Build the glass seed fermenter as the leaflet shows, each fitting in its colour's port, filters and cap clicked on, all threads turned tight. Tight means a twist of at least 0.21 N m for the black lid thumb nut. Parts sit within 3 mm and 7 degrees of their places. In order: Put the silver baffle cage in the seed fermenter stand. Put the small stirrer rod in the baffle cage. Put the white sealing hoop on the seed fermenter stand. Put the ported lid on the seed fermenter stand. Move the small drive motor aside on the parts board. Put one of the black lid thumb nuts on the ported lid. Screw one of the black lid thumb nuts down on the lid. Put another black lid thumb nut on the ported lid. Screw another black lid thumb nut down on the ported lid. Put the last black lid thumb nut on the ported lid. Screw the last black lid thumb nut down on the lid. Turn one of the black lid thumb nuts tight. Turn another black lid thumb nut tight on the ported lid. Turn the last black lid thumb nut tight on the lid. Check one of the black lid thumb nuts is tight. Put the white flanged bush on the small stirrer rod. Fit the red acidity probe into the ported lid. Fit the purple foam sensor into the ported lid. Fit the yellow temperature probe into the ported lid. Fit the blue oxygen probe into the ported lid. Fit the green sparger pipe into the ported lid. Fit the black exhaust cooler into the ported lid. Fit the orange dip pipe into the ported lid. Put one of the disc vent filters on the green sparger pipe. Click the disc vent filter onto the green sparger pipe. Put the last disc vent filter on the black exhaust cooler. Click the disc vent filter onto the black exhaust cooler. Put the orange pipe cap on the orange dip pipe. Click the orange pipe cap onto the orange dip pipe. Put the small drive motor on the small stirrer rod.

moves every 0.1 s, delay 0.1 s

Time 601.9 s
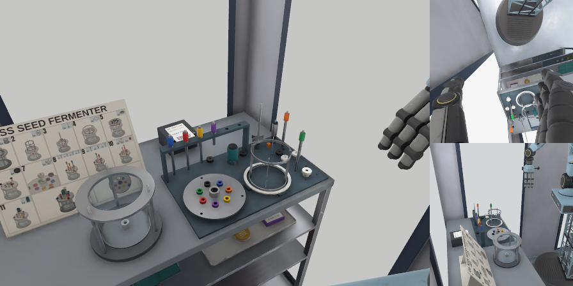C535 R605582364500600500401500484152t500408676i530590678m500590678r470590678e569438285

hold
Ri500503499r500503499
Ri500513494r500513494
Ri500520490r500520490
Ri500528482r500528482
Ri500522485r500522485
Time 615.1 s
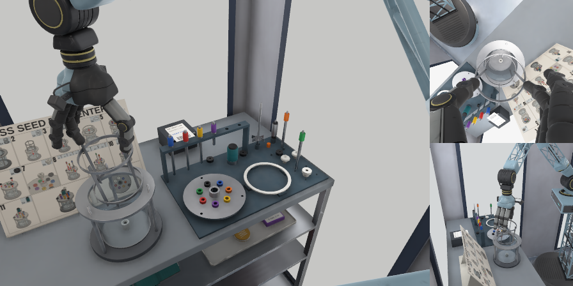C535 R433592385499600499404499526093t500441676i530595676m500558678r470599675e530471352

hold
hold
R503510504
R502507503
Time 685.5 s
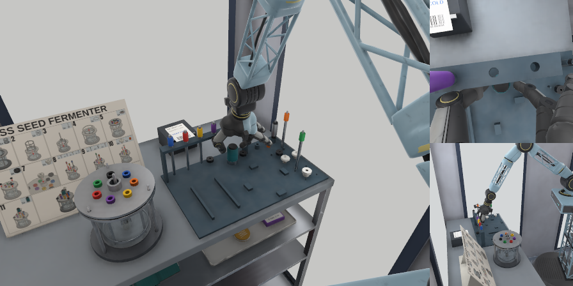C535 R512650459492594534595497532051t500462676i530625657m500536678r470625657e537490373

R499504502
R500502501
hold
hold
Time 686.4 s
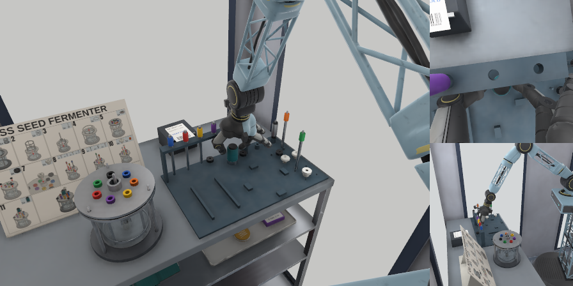C535 R512652459492594534595497532043t500465676i530625657m500532678r470625657e536491374

Rt500505500m500495500
Rt500505500m500495500
Rt500505500m500495500
Rt500503499i500499501m500495499r500499501
Rt500510497i500495504m500484495r500494505
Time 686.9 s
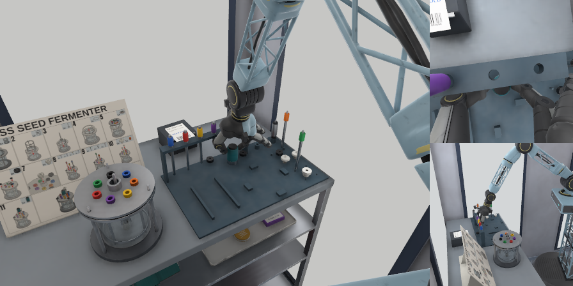C535 R512652459492594534595497532036t500469676i530625657m500528678r470625657e536491374

Rt500517494i500493506m500474490r500493506
R501495499t500519493i500493506m500472488r500492506
R501485496t500520493i500492506m500471489r500492506
R502472492i500492506r500492506
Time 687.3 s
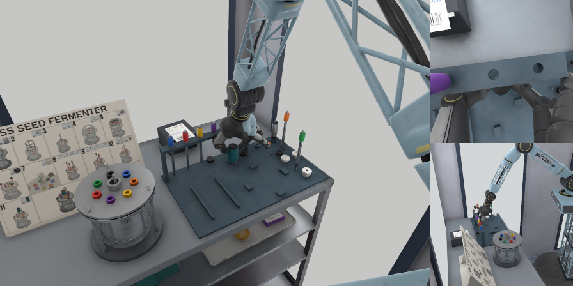C535 R512651459492594534595497532033t500470675i530618662m500527677r470617663e536491374

R503462487i500492506r500492505e511470479
R501460479500503500500i500492505r500492505
R497466470500509500500i500492505r500492505
R492479465500514500500i500493505r500492505
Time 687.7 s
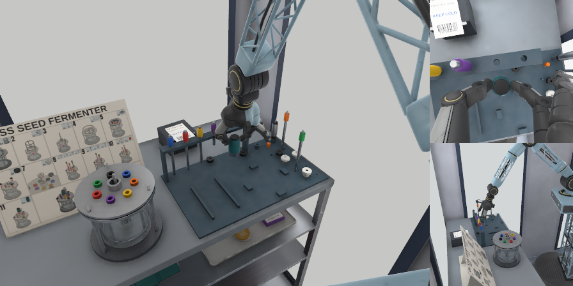C535 R513637452493593535596497529033t500470675i530608669m500527678r470608669e539480366

R489495467500516499500i500492504r500492505
R489507471499516499500i500495503r500491504
R489512473499516499500i500500499r500494503
R489512472500516499500i500498501r500495502
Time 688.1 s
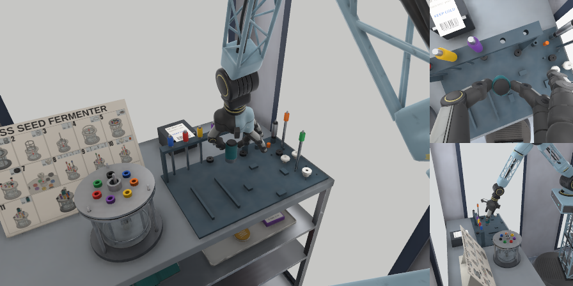C535 R509636438501594535600497505033t500470675i530601674m500527678r470597675e519475351

R488512471500517499500
R488512471500517499500
R487513470500519499500e454513476
R486515467500520499500e454515474
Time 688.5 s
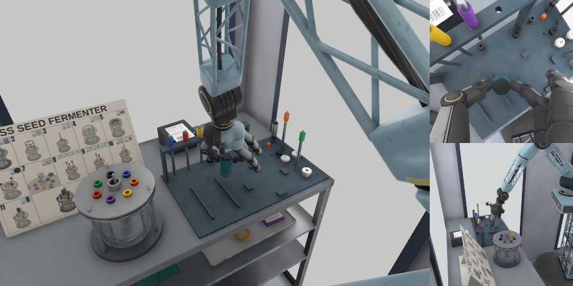C535 R504642426510594534598497480033t500470675i530599675m500527678r470595676e501479342

R486515467500520500500e454517472
R487514470500518500500e459517473
R490511475500515499500e468514477
R493508481500511499500
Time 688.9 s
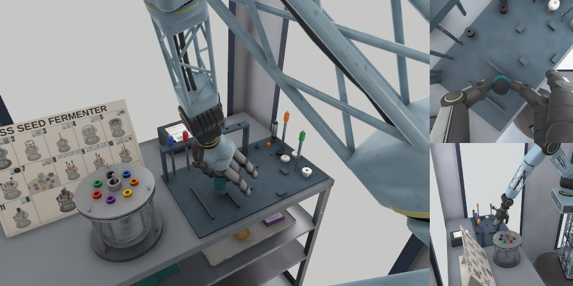C535 R499647415517594530591497458033t500470675i530598675m500527678r470595676e488484334

R495505488500507499500
R497503492500504500500
R498502495500503500500
R499500497
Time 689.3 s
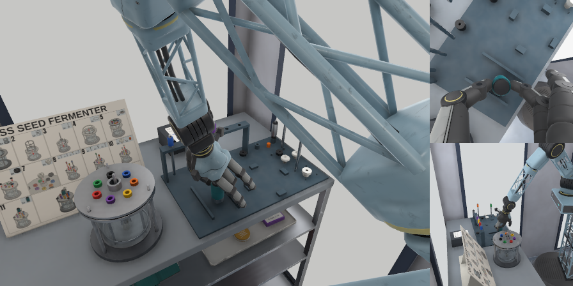C535 R498649410520594529586497449033t500470675i530598675m500527678r470595676e481487328

R499500498500501500500
hold
hold
hold
R500501500
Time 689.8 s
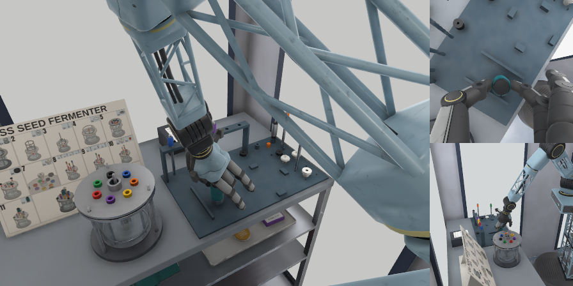C535 R497650409521594528585497448033t500470675i530598675m500527678r470595676e480488328

R500504500
R501505500
R501503499
R500501499
